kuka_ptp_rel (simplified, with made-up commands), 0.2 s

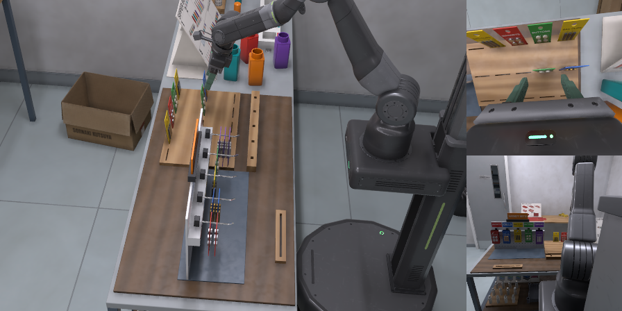R joints 15 47 75 7 42 -20, 646 -201 158, 29 1 -96, 1 -100 0, 68. Torso joints 502. Base. Camera 491 1485 1375, 3 -73 -68, -100 -7 4

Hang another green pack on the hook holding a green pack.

PTP_REL {A1 -0.08, A2 1.09, A3 -0.35, A4 0.07, A5 -0.72, A6 -0.03}
